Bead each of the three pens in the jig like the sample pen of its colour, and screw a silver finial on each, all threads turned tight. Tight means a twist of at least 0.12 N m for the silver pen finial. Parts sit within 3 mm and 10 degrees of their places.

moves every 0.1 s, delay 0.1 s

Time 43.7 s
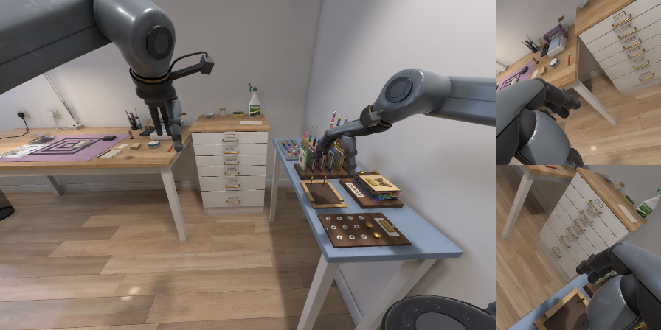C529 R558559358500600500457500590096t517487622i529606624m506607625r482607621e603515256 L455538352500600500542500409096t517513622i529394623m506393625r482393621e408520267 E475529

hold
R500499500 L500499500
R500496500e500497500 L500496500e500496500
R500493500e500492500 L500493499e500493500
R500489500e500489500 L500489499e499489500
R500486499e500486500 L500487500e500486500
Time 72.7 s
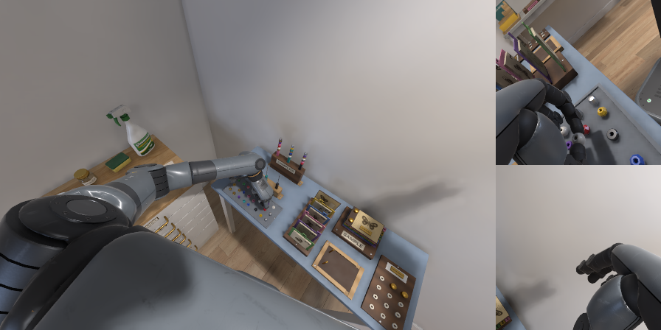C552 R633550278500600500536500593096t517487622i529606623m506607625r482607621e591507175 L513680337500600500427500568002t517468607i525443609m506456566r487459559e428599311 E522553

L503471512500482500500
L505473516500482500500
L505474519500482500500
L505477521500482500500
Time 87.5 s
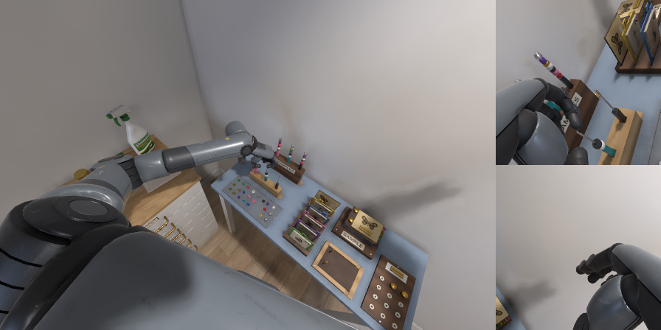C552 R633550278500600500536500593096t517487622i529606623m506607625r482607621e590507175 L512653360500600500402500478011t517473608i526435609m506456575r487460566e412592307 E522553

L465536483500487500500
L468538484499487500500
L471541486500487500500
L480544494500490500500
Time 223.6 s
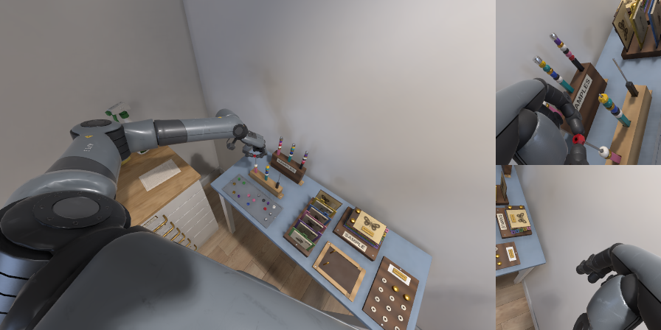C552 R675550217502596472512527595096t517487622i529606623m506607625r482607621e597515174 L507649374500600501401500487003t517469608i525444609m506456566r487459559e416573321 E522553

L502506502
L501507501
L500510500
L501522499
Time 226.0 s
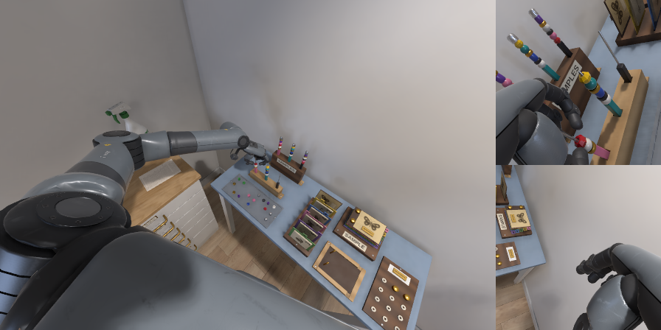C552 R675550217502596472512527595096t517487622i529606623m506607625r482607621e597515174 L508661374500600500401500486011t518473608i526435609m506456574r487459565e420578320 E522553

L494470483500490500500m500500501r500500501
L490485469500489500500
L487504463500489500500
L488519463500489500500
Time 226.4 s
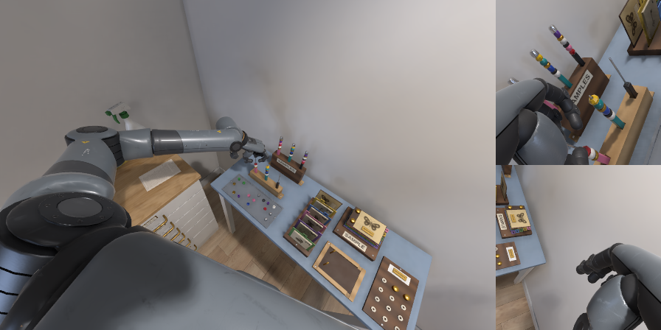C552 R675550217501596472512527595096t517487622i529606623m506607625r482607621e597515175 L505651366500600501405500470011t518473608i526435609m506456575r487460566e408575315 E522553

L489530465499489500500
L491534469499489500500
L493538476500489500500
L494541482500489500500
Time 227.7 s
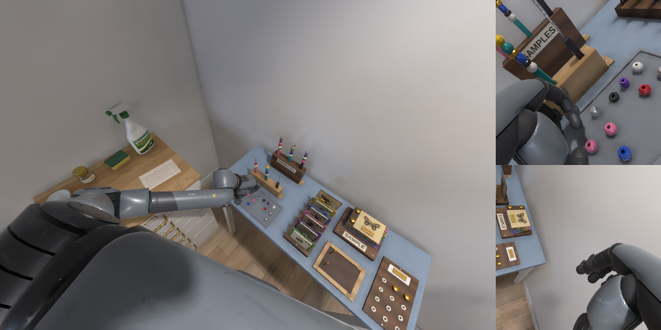C552 R675550217502596472512527595096t517487622i529606623m506607625r482607621e597515175 L499683347499600500419500441011t518473608i526435609m506456575r487459566e408600294 E522553

L501514501
L500515500
L500512500
L500507500
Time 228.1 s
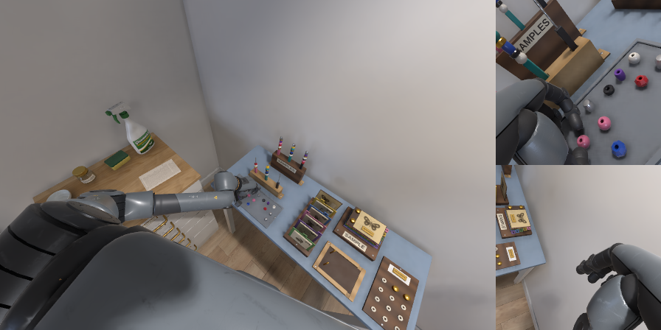C552 R675550217502596472512527595096t517487622i529606623m506607625r482607621e597515174 L499689347499600500419500441011t518473608i526435609m506456575r487459566e410603293 E522553

L500503500
Li500499500
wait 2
Lt500496500i500505500
hold
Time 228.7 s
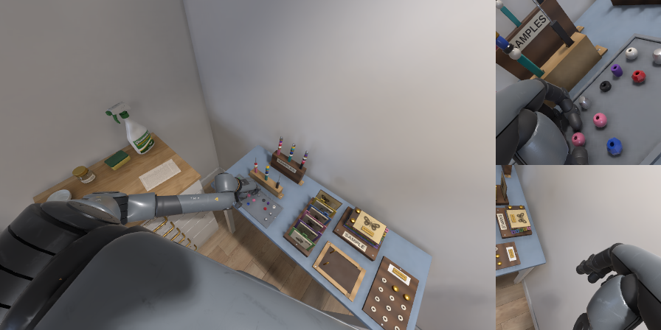C552 R675550217502596472512527595096t517487622i529606623m506607625r482607621e597515175 L500690348500600500419500441010t518472607i526435609m506456575r487459566e411603293 E522553

Lt500496500
Li500505500
hold
L499501500t500503500i500499500
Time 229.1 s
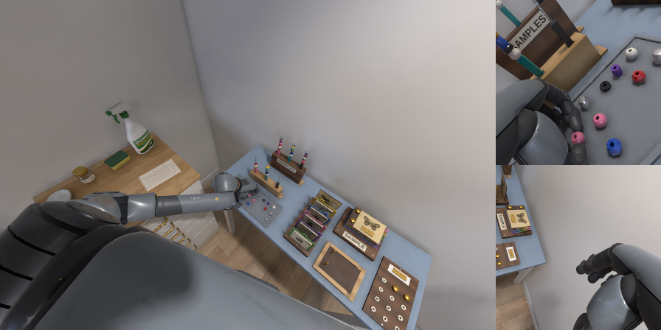C552 R675550217502596472512527595096t517487622i529606623m506607625r482607621e597515175 L500690348500600500419500441003t518468607i525441609m506456575r487459566e411603293 E522553

Lt500500499i500501499m500500499r500500499
Lt500498499m500500497r500500497
L500498500i500503499
L500493500500502500500t500497500i500504499m500500497r500500497
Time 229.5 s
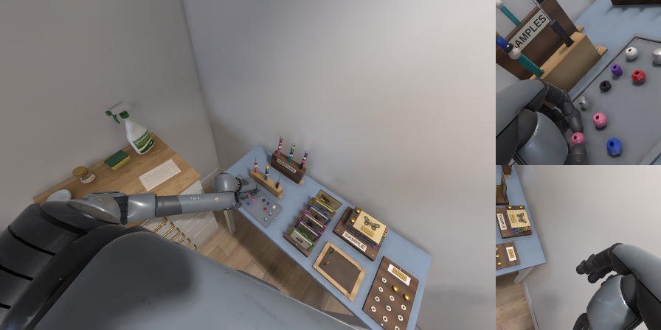C552 R675550217502596472512527595096t517487622i529606623m506607625r482607621e597515175 L500690347499600500419500441003t517469607i525442608m506456573r487459564e410603293 E522553

L500479501500505500500m500500497r500500497e490482514
L501461502500509500500t501497499m500500497r500500497e484468523
L502450504500512500500t501496499i500503499m500500497r500500497e484459528
L503447510500513500500m500500497
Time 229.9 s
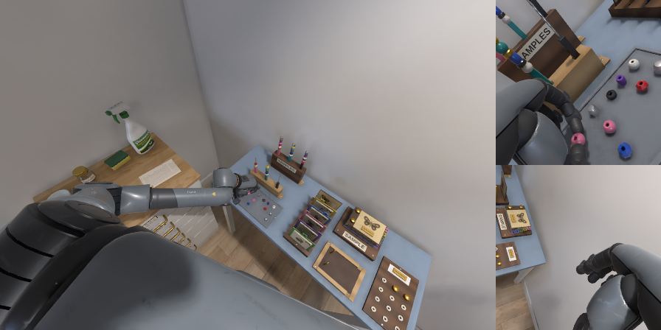C552 R675550217502596472512527595096t517487622i529606623m506607625r482607621e597515175 L500678348500600501414500449002t517468607i525443608m506456569r487459561e405591301 E522553

L506450518499513500500i500504499m500500497r500499498
L509454526499513500500
L511458533499513500500
L511461538500512500500
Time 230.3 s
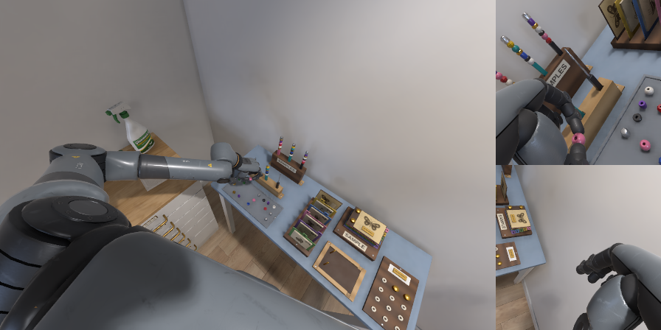C552 R675550217502596472512527595096t517487622i529606623m506607625r482607621e597515175 L503658357500600501406500467002t517468607i525443609m506456566r487458558e407573314 E522553

L512467541500512500500
L512477541499513500500
L511486531499510500500
L506494514500505500500
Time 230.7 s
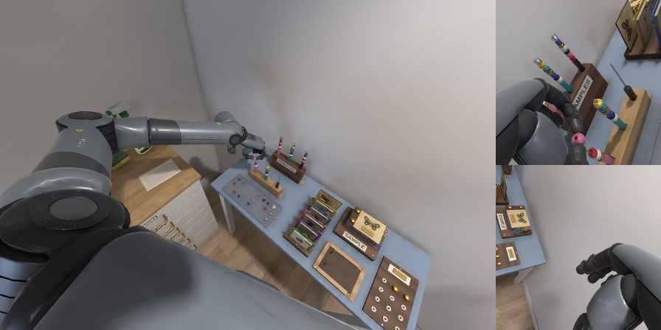C552 R675550217502596472512527595096t517487622i529606623m506607625r482607621e597515175 L508646374500600500401500484002t517468607i525443609m506456566r487458558e417567323 E522553

hold
L499499499
hold
hold
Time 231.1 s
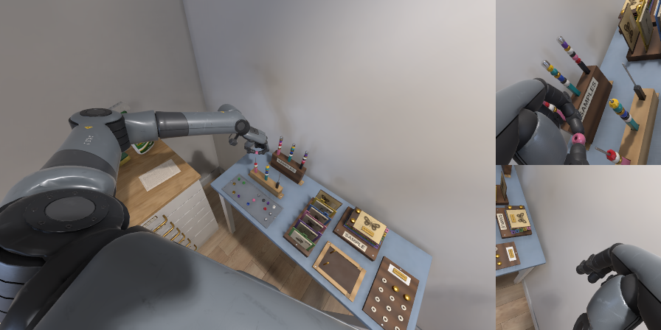C552 R675550217502596472512527595096t517487622i529606623m506607625r482607621e597515175 L508645376500600501401500487002t517468607i525443609m506456566r487458558e418567324 E522553

L496507496
L494513492
L496511494
L500507500
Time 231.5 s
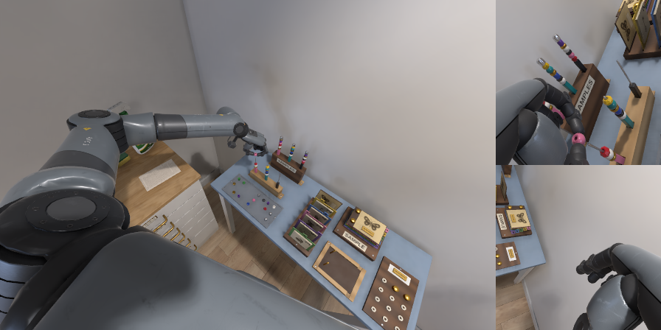C552 R675550217501596472512527595096t517487622i529606623m506607625r482607621e597515174 L507648374500600500401500487002t517468607i525443609m506456566r487458558e416568322 E522553

L503505503
L503506503
L502507501
L500510500
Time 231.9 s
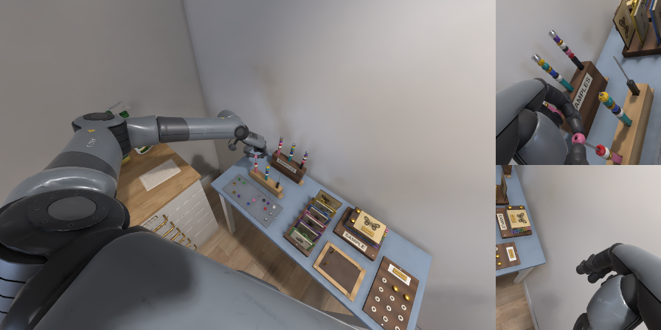C552 R675550217502596472512527595096t517487622i529606623m506607625r482607621e597515174 L508651375500600501401500487002t517468607i525443609m506456566r487458558e418570323 E522553

L501516500
L503520500
L503517500
L501511500
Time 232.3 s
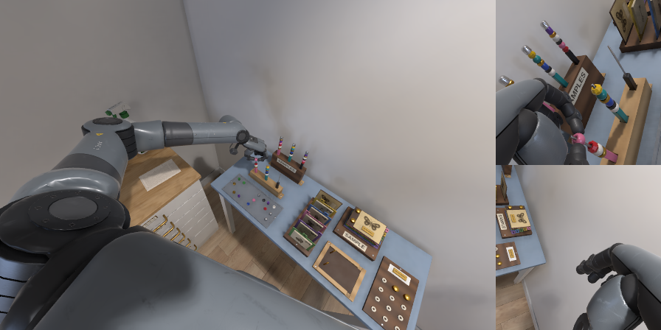C552 R675550217502596472512527595096t517487622i529606623m506607625r482607621e597515175 L509658375500600500401500487002t517468607i525443609m506456566r487458558e421574323 E522553

L500505500
hold
hold
hold
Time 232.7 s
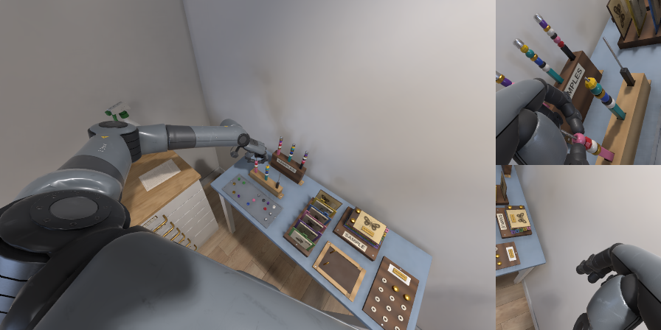C552 R675550217502596472512527595096t517487622i529606623m506607625r482607621e597515175 L509660375500600501401500487002t517468607i525443609m506456566r487458558e421575323 E522553

L500500500
Lt501497499i500503498
Lt500499500i500501500
Lt500501500i500499500
Lt500501500i500499500
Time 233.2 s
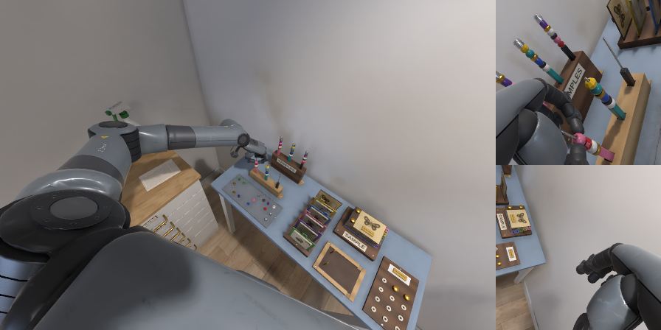C552 R675550217502596472512527595096t517487622i529606623m506607625r482607621e597515174 L509660375500600501401500487003t517468608i525443609m506456566r487458558e421575323 E522553

Lt500502500i500498500
Lt500503500i500497500
Lt500506500i500493499m500500501r500500501
Lt500503500m500500505r500501504
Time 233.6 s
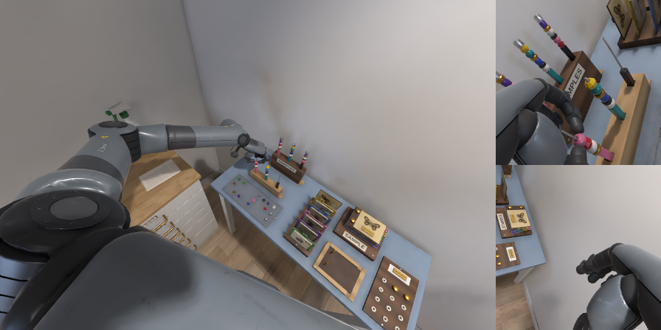C552 R675550217502596472512527595096t517487622i529606623m506607625r482607621e597515175 L509660375500600501401500487007t517471608i525440609m506456566r487458558e421575323 E522553

Li500496500m500500506r500501506
Lt500499500m500500506r500501505
L500496499m500500504r500500504
L502480495500498500500m500500503
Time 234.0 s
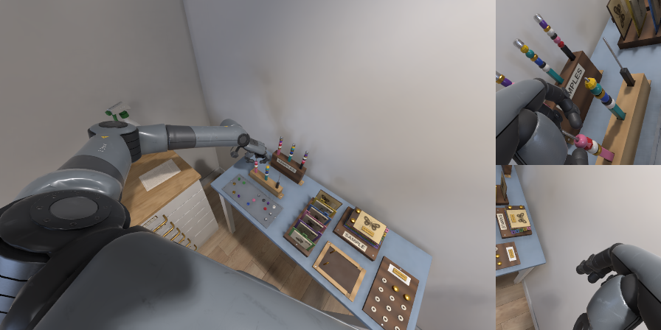C552 R675550217502596472512527595096t517487622i529606623m506607625r482607621e597515175 L509660375500600501401500487012t517473608i526435609m506457573r487460565e421575323 E522553

L504465489500495500500
L508469476500494500500r500500501
L512483463500494500500
L515498457499495500500
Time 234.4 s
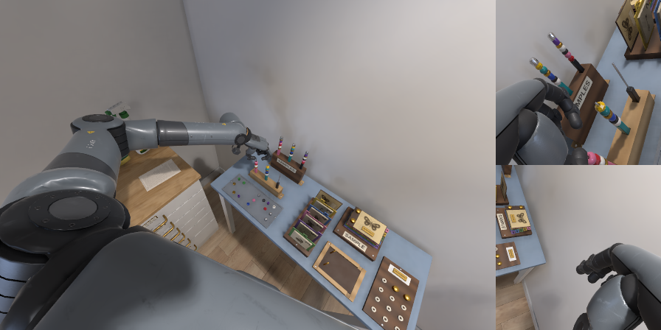C552 R675550217502596472512527595096t517487622i529606623m506607625r482607621e597515175 L511648367499600501402500480011t517473608i526434609m506456575r487460566e414569321 E522553

L516508456499495500500
L516515457500494500500
L515518458500494499500
L513526464500494499500
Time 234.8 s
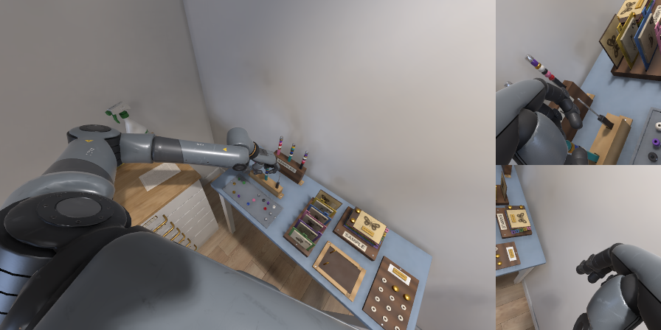C552 R675550217501596472512527595096t517487622i529606623m506607625r482607621e597515174 L518652348499600501404499472011t517473608i526434609m506456575r487460567e413579316 E522553

L510535472500495500500
L506542483500495500500
L502547492500494500500
L500549498500494500500
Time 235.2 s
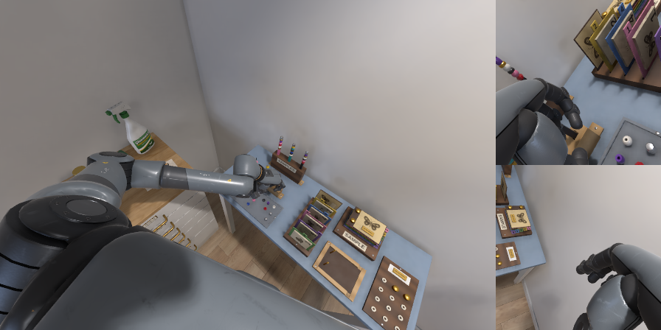C552 R675550217502596472512527595096t517487622i529606623m506607625r482607621e597515175 L522667338500600500407500464011t517473608i526434609m506456575r487460567e417594309 E522553

L500545500500495500500
L499527500e508514491
L499509499e502504497
hold
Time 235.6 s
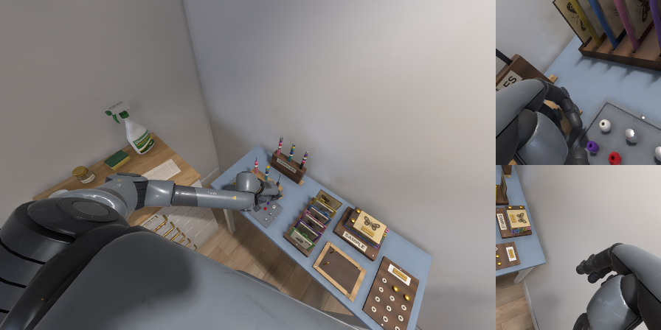C552 R675550217502596472512527595096t517487622i529606623m506607625r482607621e597515174 L522683338499600500409499458011t517473608i526434609m506456575r487460567e420601304 E522553

L500500500
hold
L501505500
L501511499
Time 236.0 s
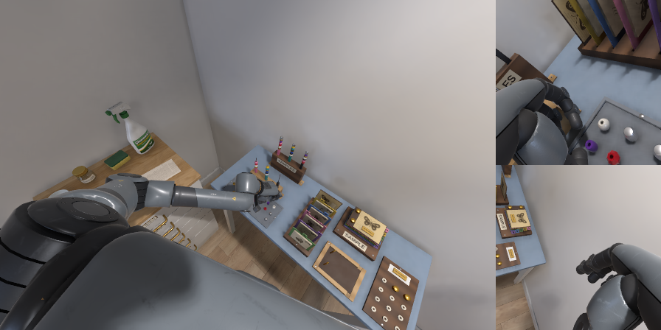C552 R675550217502596472512527595096t517487622i529606623m506607625r482607621e597515175 L522683338499600500409499459011t517473608i526434609m506456575r487460567e421601304 E522553

L500515499
L500515500
L500512500
L499508500
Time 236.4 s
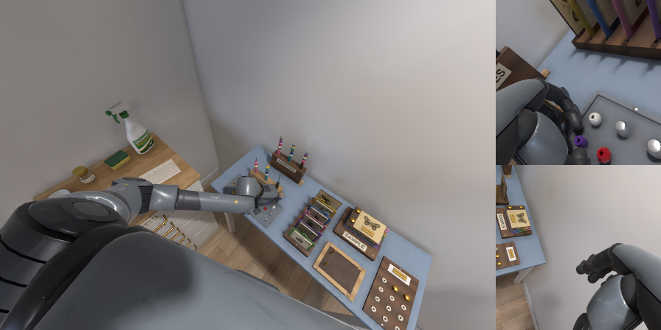C552 R675550217502596472512527595096t517487622i529606623m506607625r482607621e597515175 L522689337499600500409499459011t517473608i526434609m506456575r487460567e423604302 E522553

hold
hold
L500501500500499500500t501500500
hold
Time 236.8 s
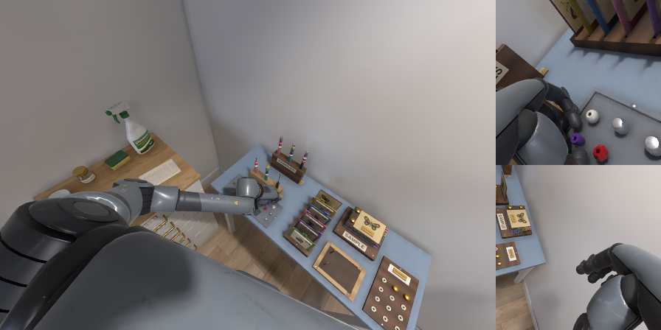C552 R675550217502596472512527595096t517487622i529606623m506607625r482607621e597515175 L522690338500600500409500458011t517473608i526435609m506456575r487460567e423604302 E522553

hold
Lt500497500i500502500
Lt500495500i500505500
hold
L499501500i500505500
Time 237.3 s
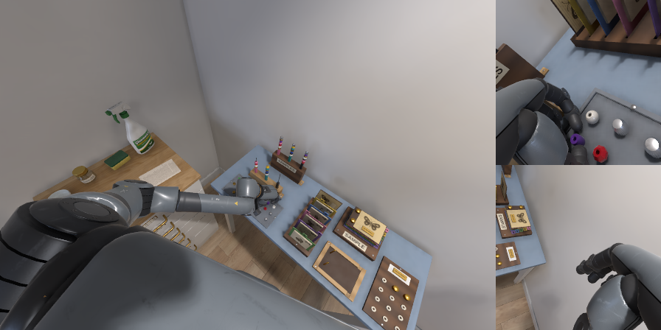C552 R675550217502596472512527595096t517487622i529606623m506607625r482607621e597515175 L522690337500600500409500458005t518469608i525438609m506456575r487460567e423605302 E522553

Li500505500
Lt500499500i500505500
Lt500498500i500505500
Lt500501500i500501500
